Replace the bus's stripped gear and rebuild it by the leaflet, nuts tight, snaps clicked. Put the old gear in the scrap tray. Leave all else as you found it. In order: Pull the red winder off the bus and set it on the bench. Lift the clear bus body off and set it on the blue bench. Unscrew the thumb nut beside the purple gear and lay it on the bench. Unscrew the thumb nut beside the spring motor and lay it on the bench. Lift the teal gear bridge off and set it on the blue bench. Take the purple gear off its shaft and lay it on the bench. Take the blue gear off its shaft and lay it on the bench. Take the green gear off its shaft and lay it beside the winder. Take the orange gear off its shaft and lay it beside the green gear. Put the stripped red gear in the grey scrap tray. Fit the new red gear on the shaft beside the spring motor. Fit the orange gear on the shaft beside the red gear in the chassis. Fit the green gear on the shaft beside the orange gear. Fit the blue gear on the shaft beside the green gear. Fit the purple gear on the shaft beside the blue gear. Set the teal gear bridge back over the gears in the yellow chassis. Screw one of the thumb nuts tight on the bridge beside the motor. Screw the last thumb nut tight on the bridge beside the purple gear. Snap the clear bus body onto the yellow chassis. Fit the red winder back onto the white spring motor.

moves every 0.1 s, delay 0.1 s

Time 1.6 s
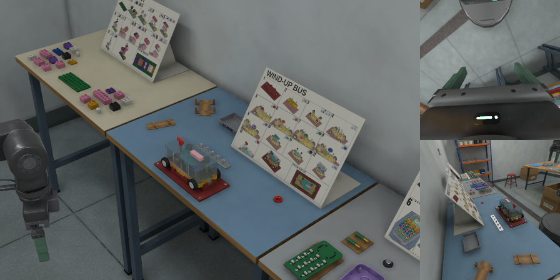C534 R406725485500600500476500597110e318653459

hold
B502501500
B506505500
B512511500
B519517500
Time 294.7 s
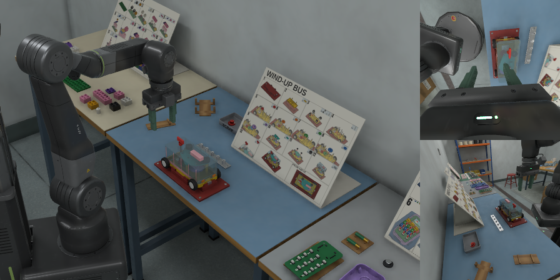C534 R460741627500600500577500564060e397653565

hold
hold
hold
hold
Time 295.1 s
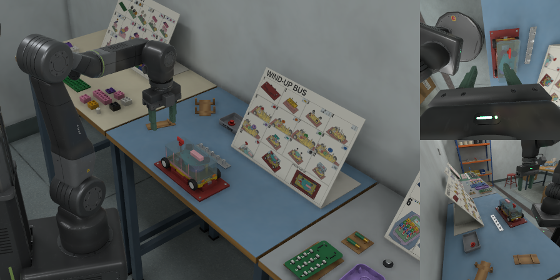C534 R460741627500600500577500564060e398653565

done
